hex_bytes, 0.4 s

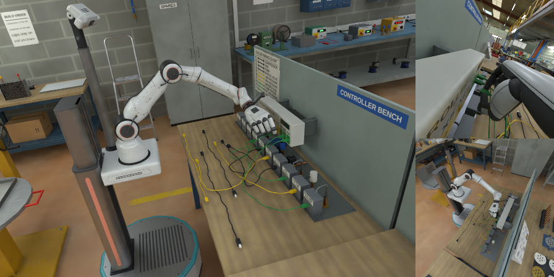R 262 723 1305, 39 88 -28, 18 -37 -91, 0, tips 25 52 154, 26 82 156, 9 64 88, -14 62 79, -31 60 72. Base. Camera 912, -5 47 88, 99 11 0

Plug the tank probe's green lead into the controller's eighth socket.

8B08018407F97EB7D8FFF8007E38067FA81180C8008007F2800800800800800800800800800
